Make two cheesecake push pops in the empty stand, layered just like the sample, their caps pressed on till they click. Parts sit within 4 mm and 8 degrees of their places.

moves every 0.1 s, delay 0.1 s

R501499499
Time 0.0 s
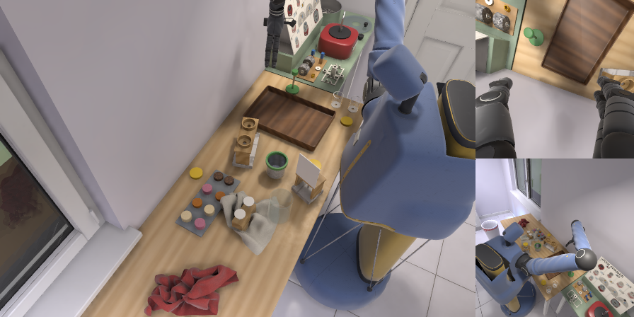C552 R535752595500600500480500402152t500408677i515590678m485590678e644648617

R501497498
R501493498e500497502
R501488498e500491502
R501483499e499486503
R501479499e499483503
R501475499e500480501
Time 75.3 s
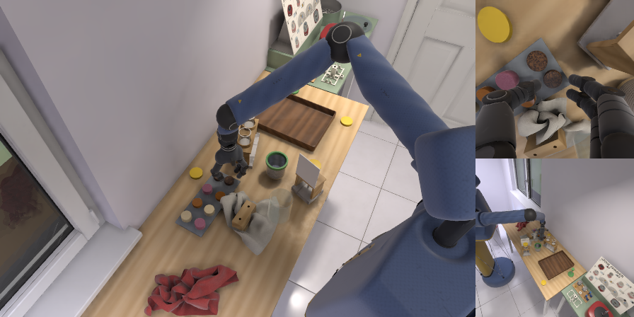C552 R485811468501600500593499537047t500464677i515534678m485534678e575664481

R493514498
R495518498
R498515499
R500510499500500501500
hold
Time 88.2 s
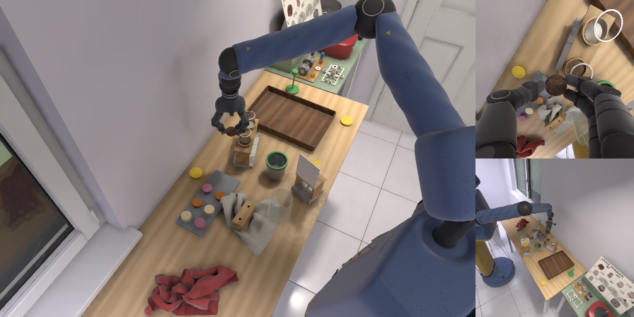C552 R490768499500600500599500511033t500472676i515527678m485528678e594641481

R529491541
R526496537e518510510
R523499533e516515511
R517501523
R511500515
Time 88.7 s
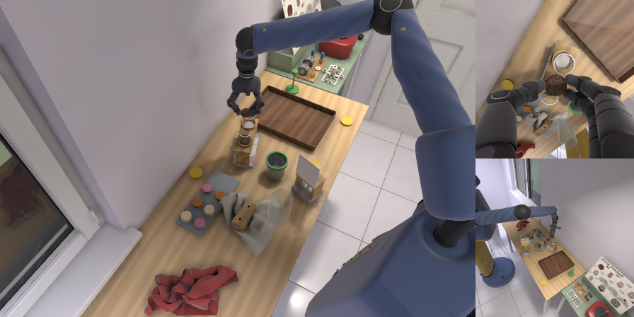C552 R505766519500600499599500511033t500472676i515527678m485528678e605643485

R505502505
R502503500
R500503498
R500502499
R500501499
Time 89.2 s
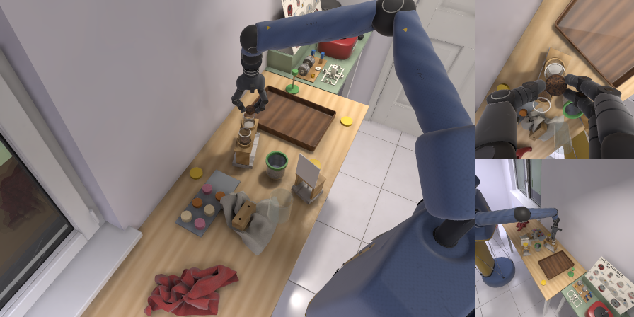C552 R507768522500600500599500511033t500472676i515527678m485528678e605644486

R500500498
hold
hold
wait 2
R499504502
R497509505
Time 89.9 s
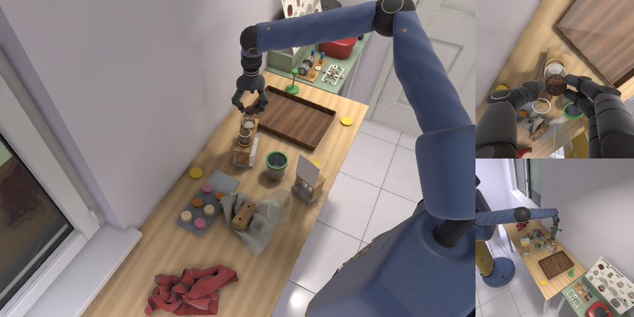C552 R507769522500600500599500511033t500472676i515527678m485528678e605645486

R497512504
R498511502
R499509500
R500506499
R500503498
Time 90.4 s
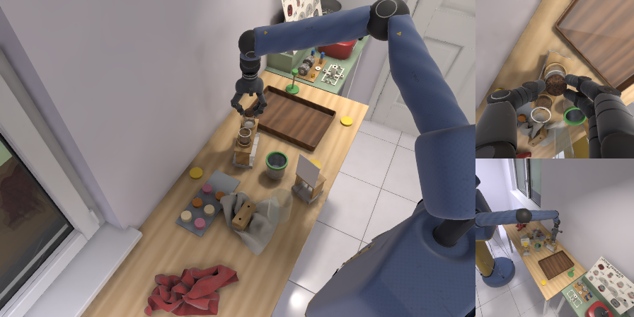C552 R506775524500600500599500511033t500472676i515527678m485528678e603649487

hold
hold
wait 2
Rt500505499i500496499m500496499
Rt500502500i500499500m500499500
Rt500499500i500501500m500501500
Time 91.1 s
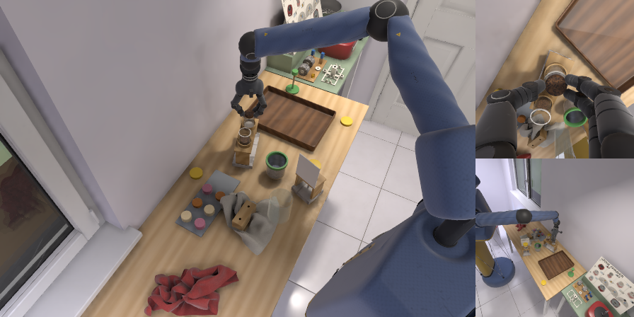C552 R506776524500600500599500511034t500471676i515528678m485528678e603649487

Rt500498500i500502500m500502500
Rt500497500i500504500m500504500
Rt500497500
Rt500497500i500503500m500503500
Ri500502500
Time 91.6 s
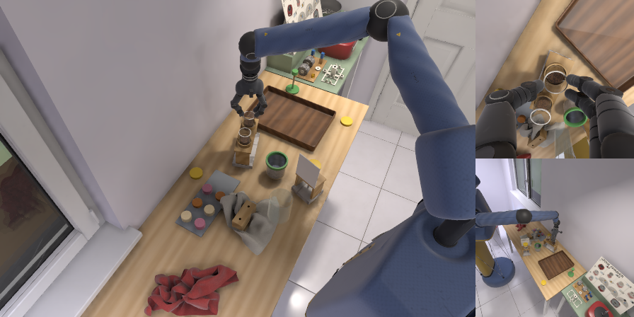C552 R506776524500600500599500511041t500468677i515531678m485532678e603649487

Rt500498500
hold
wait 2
R499490498t500498500i500502500m500502500
R497482494
R489481481500499500500t500499500
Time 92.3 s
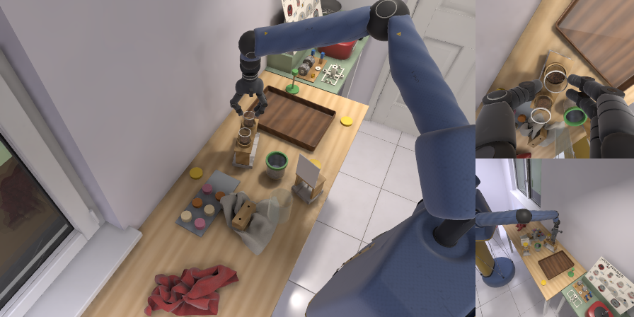C552 R506772523500600500599500511047t500464677i515534678m485534678e603647486

R481487467500497500500
R474493457500496499500
R471497453500495499500
R470502451500495500500e473501491
R470504451500495501500e473502491
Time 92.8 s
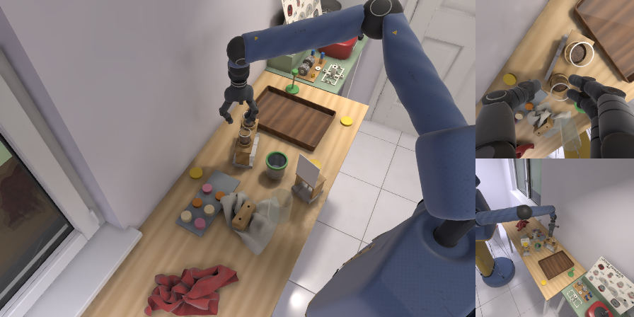C552 R492770503500600500598500518048t500464677i515535678m485535678e594645483

R471506451500496500500
R471508451500496500500
R470510451500495500500
R471510452500495500500
R471511452499495500500
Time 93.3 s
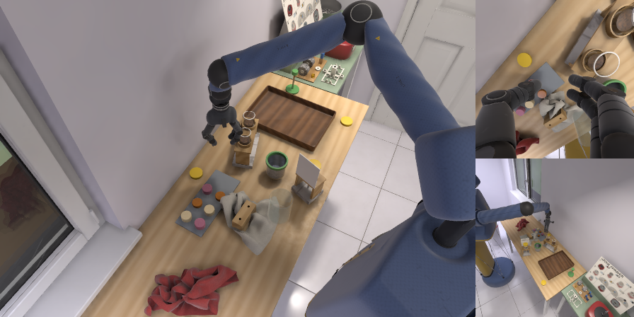C552 R476775478501600501596499526048t500464677i515535678m485535678e578647477

R471512452499496501500
R472514453500496501500e466512485
R472515453500495500500e464511482
R471515453500495500500e464513481
R472517453500495501500e465516481
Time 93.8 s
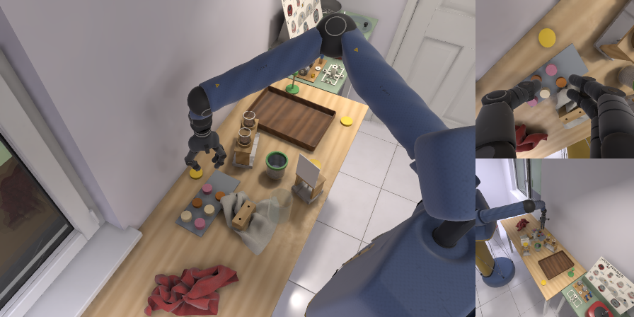C552 R460783454501600500594499534048t500464677i515535678m485535678e560652469

R473520454500496501500
R473522456500496500500
R473525458500495500500
R475528459500495501500
R480530466500496501500
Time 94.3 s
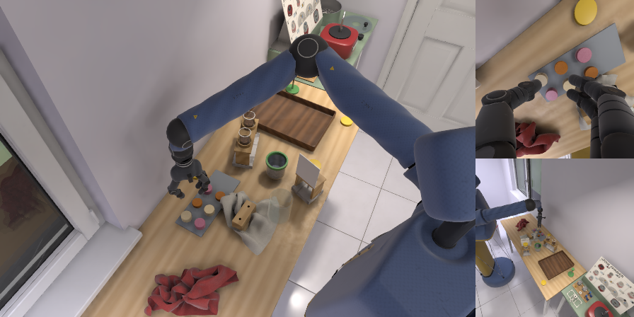C552 R446796432501600500591499542048t500464677i515535678m485535678e541662458

R485529474500497501500
R492524485500497501500
R497518493
R499511498
R500507498
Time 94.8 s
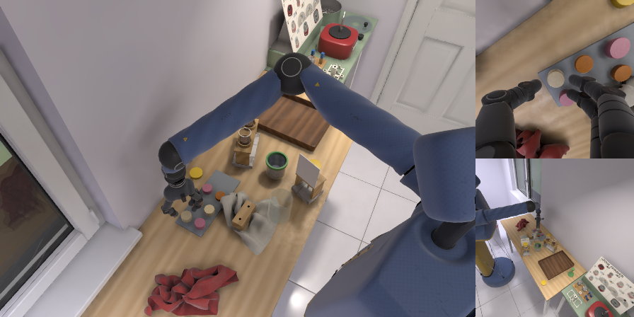C552 R441808425500600500589500546048t500464677i515535678m485535678e534671453

R501504499
R501503499
hold
hold
hold
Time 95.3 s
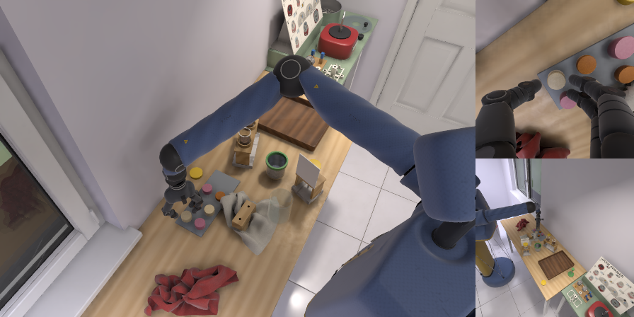C552 R441809425500600500589500546048t500464677i515535678m485535678e534672454

R501507499
R501515499
R501518499
R500514500
R500509499
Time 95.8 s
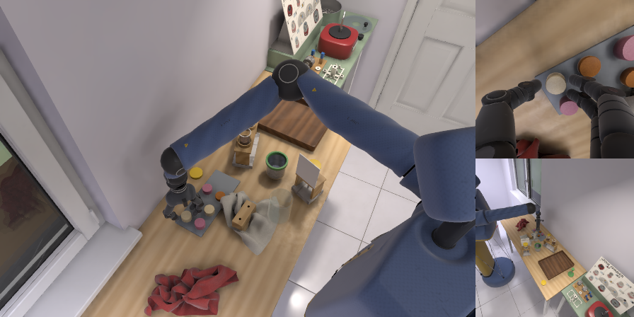C552 R441816425500600500589500546048t500464677i515535678m485535678e533677453

hold
R501499499501500500500
R501499499
hold
hold
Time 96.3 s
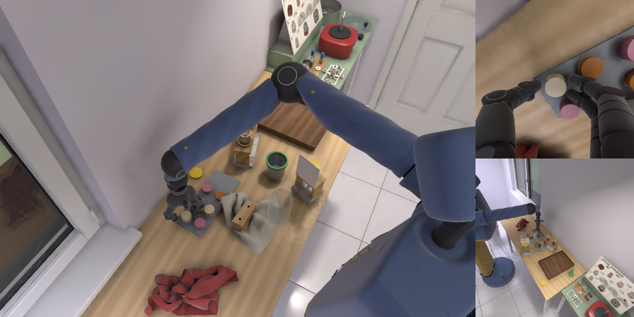C552 R442817425500600500589500546048t500464677i515535678m485535678e533677453

hold
Rt500504500i500496500m500496500
Rt500508500i500493500m500493500
Rt500503499i500497499m500497499
Rt500502500i500497500m500497500
Rt500505500i500495500m500495500
Rt500504500i500496500m500496500
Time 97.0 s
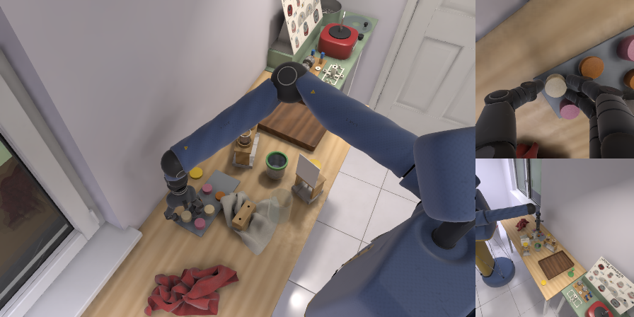C552 R442817425500600501589500546037t500470676i515529678m485529678e533677453

Rt500499500i500495500m500500501
Rt500502499i500499499m500498499
Rt500505498i500498499m500496498
Rt500507498
R500497499i500498500m500496499
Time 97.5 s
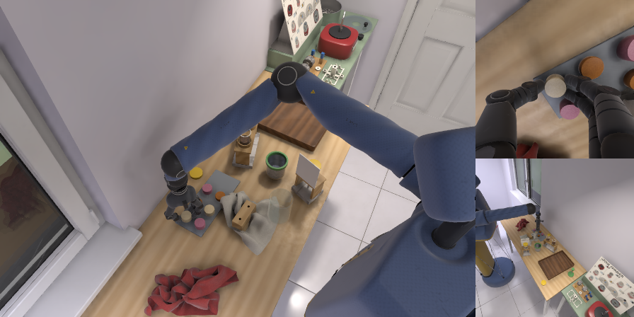C552 R442817425500600501589500546034t500471676i515527678m485528678e533677453

R500492500
R501484502t500505499i500497499
R505476511500502500500i500496499m500495499
R509471521500505500500e515481512
R515468533499507500500t500506499m500494499
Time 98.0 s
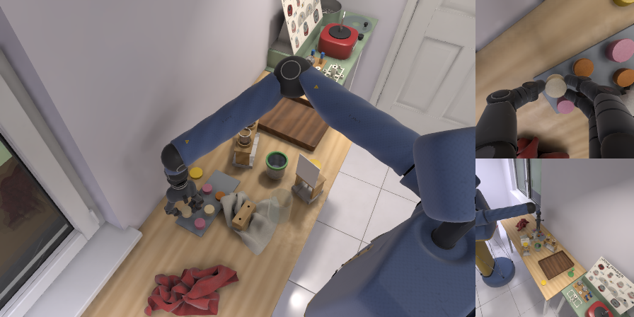C552 R443809430500600501590500543033t500472676i515527678m485528678e537671456

R519467540499508499500
R522469543500508499500i500496499
R524470542500508500500t500507498i500495499
R526472541500508500500
R528472541500508499500
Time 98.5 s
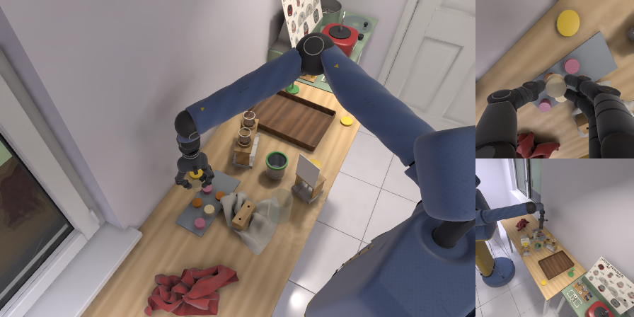C552 R455793452499600500596501529033t500472676i515526678m485528678e555661468

R530473538500508499500m500494498
R531473538500508500500e534484517
R534475537500508499500
R535475537500508499500
R536475536500508499500
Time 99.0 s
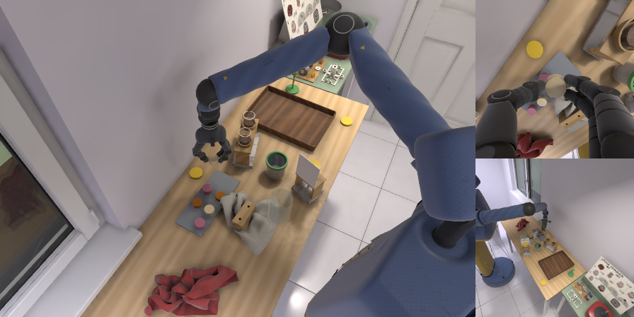C552 R473780473500600500599500515032t500472676i515526678m485528678e575652477

R537476535500508500500
R538477534500508500500
R538479532500508499500e537489510
R535480529500507499500e532489507
R531484525500506499500
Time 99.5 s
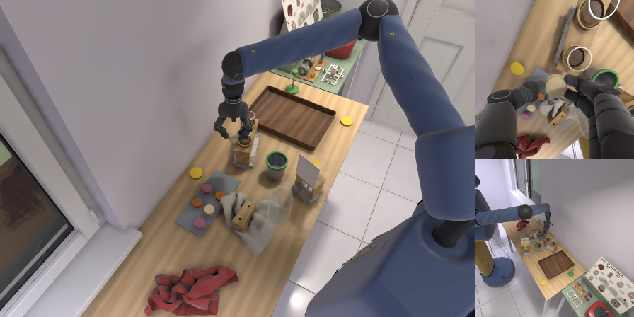C552 R493769490499600500600501501032t500472676i515526678m485528678e597645484

R523489518500505499500
R515494512
R507499505
R502503500
R500503498
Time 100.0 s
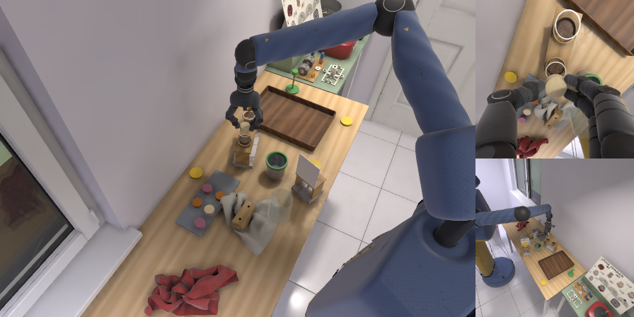C552 R501767496500600499600500496032t500472676i515526678m485528678e604644485

R499502498
R500500498501501500500
R500500498
R500499499500500500500
hold
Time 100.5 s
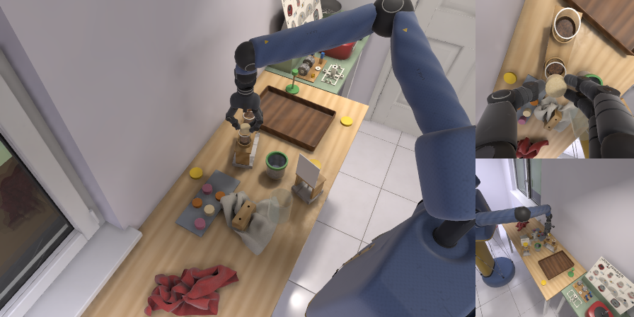C552 R501768496500600500600500496032t500472676i515526678m485528678e604645485

hold
hold
hold
R499504502
R499509507
R500514508
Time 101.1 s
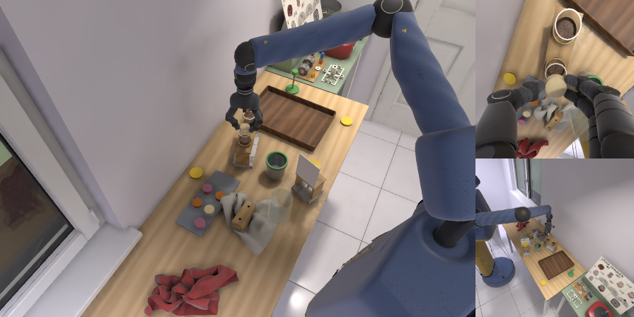C552 R501770498500600500600500496032t500472676i515526678m485528678e603646486

R500515506
R500513502
R500508499
R500503498
hold
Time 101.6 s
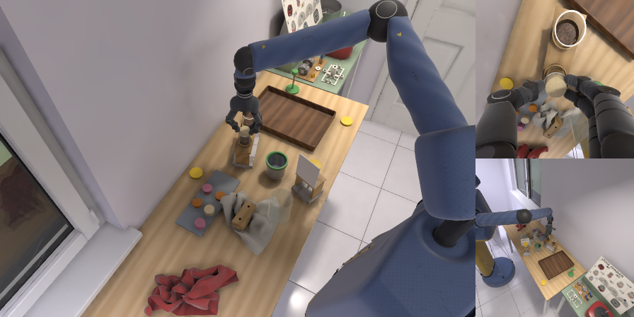C552 R501776500500600500600500496032t500472676i515526677m485528678e602650487

hold
R499499498t500505498i500497499m500496499
R500498498t500502500i500499500m500499500
R500497499t500499500i500501500m500501500
R500495498t500498500i500502500m500502500
R499489496t500497500i500503500m500503500
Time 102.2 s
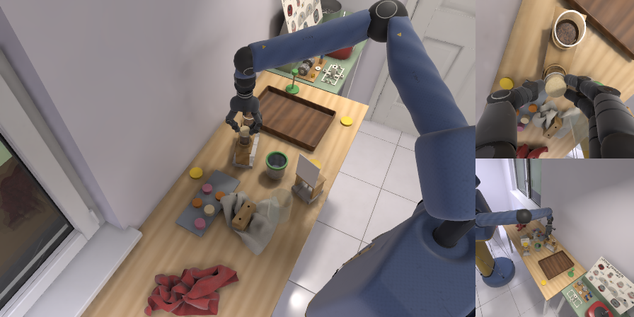C552 R501776500500600500600500496035t500471677i515527678m485529678e602650487

R497484492t500496500i500504500m500504500
R489486479t500495500i500506500m500504500e490493495
R480493465t500496500e480496493
R470499458
R464504457i500502500m500501500
